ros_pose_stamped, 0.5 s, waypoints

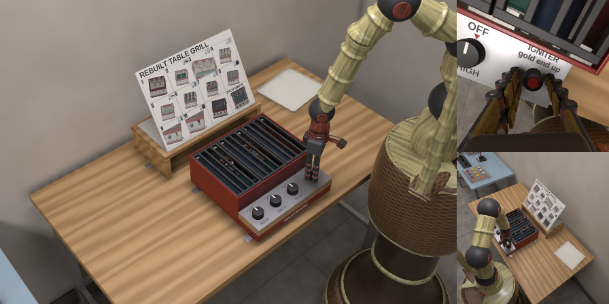R 329 229 106, -1 -1 -100, 33 -94 1, 38. Base. Camera -339 1401 1503, 48 -53 -70, -74 -67 0
pose: {position: {x: 0.3294, y: 0.2289, z: 0.1061}, orientation: {x: 0.986, y: 0.167, z: -0.005, w: 0.004}}
gripper: {position: 0.0380}
base: {forward: 0.0000, left: 0.0000, turn_left: 0.000}

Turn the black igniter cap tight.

pose: {position: {x: 0.3296, y: 0.2289, z: 0.1067}, orientation: {x: 0.981, y: 0.194, z: -0.006, w: 0.005}}
gripper: {position: 0.0191}
